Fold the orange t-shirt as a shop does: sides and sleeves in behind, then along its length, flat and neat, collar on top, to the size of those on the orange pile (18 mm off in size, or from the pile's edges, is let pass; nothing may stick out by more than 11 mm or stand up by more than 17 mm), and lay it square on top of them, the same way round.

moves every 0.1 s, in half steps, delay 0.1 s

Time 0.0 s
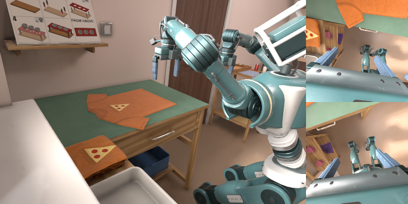C523 R593571497500600501580499560110e648528545 L518563465500600500580500560110e535523392

hold
R500496500 L500496500
R500484500e500484500 L500484500e500484500
R500468500e500468500 L500468500e500468500
R500456500e500456500 L500454500e500456500
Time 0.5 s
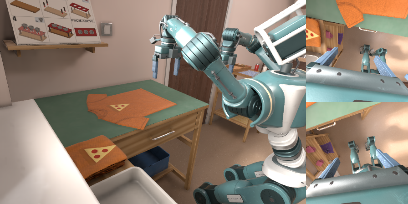C523 R593569497500600501580499560110e648527545 L518561465500600500580500560110e536522392

R500448500e500454498 L500446500e502452502
R500448500e500454498 L500448500e502452502
R500454500e500456500 L500456500e500456500
R500458500e500456500 L500460500e500458500
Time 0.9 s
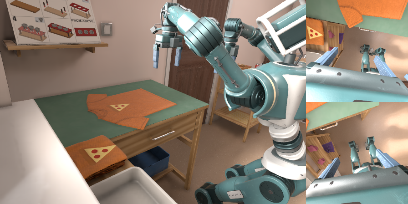C523 R593558497500600501580499560110e648518545 L518550465500600500580500560110e536512393

R500458500e500458500 L500458500e500458500
R500458500e500458500 L500458500e500458500
R500458500e500458500 L500458500e500458500
R500460500e500458500 L500462500e500458500
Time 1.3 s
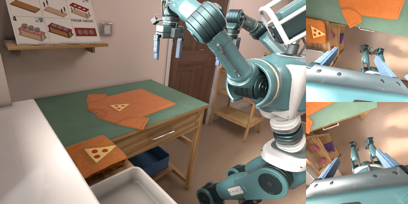C523 R593549497500600501580499560110e648508545 L518541465500600500580500560110e536503393

R500470500e500462502 L500470500e498462498
R500484500e499476504 L500484500e497476497
hold
hold
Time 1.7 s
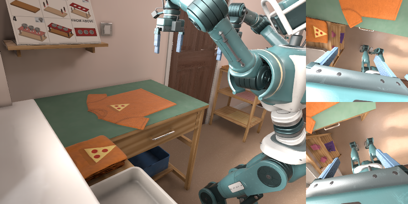C523 R593544497500600501580499560110e648501545 L518536465500600500580500560110e535495392

L500498500
hold
hold
B500501500
B501505500
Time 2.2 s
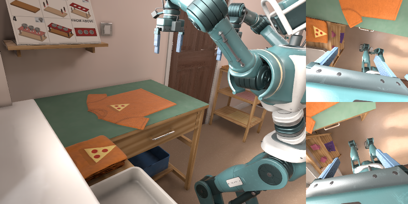C523 R593544497500600501580499560110e648501545 L518536465500600500580500560110e535495392

B502509500
B503514500
B504518500
B505522500
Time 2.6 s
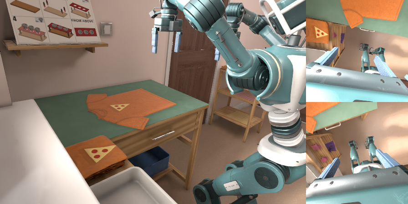C523 R590544495500600501580499560110e645501544 L515535463500600500580500560110e532495391

B505525501
B506529501
B506532500
B507534500
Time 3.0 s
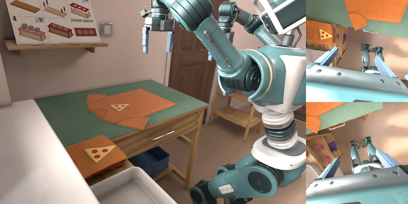C523 R580544491500600501580499560110e635501539 L506535458500600500580500561110e523495386

B507536501
B508537501
B508538500
B508539500
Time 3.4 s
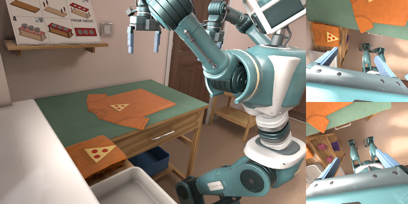C523 R566544484500600501580499560110e621501532 L492535452500600500579500561110e509495379

B508539501
B508538501
B508537500
B507536500
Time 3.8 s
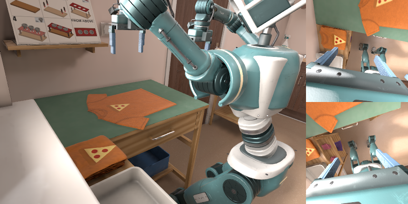C523 R551544476500600501580499560110e606501525 L476536444500600500579500561110e494495372

B507533500
B506531501
B506528501
B505525500
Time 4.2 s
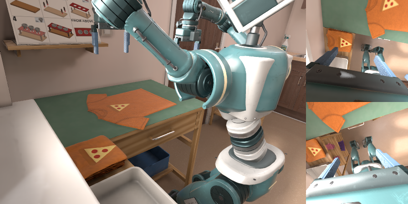C523 R538544470500600501580499560110e592501519 L463536438500600500579500561110e480495366

B504521500
B504517500
B503513500
B502509500
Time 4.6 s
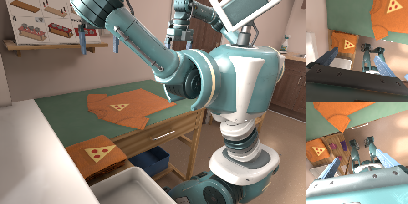C523 R529544466500600501580499560110e584501515 L454536433500600500579500561110e472495361

hold
hold
hold
hold
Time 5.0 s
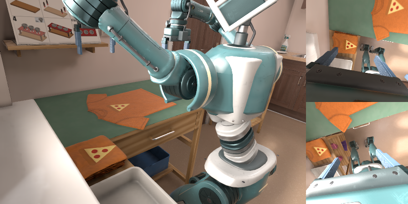C523 R527544465500600501580499560110e582501514 L452536432500600500579500561110e470495360

hold
hold
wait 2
L498502498
L493504492502498498500
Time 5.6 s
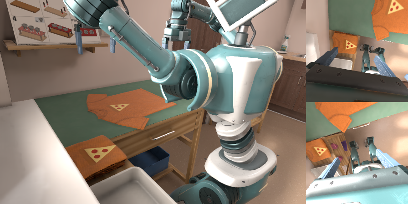C523 R527544465500600501580499560110e582501514 L452535433500600500579500561110e470495360

L486506487505498497500e499510484
L482510480507496495500e501514478
L477514475507496495500e500522471
L474520470510496494500e497530467
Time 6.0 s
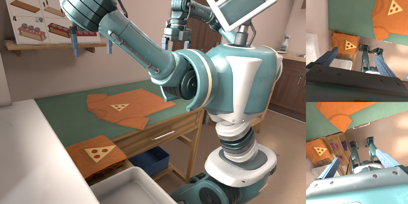C523 R527544465500600501580499560110e582501514 L449537429502600504578496563110e470497357

L472526467512496492500e496536462
L470532467512496490500e496542460
L472542467515498489500e494550462
L475550472517500487500e494558460
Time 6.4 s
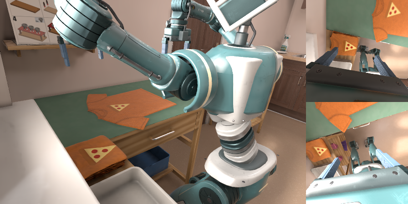C523 R527544465500600501580499560110e582501514 L443543422508599513575486564110e469505349

L478558479517504487500e491564467
L482566488517506485500e487572473
L490574500517510485500e483576482
L495578513517514485500e479580493
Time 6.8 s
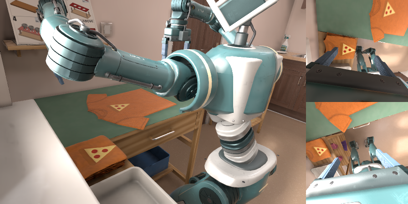C523 R527544465500600501580499560110e582501514 L439556418519595526575469559110e467519342

L500580527519520488500e477584503
L504582540519524490500e470586518
L509582555518530492500
Re500500500 L516578569515536495500e465578550
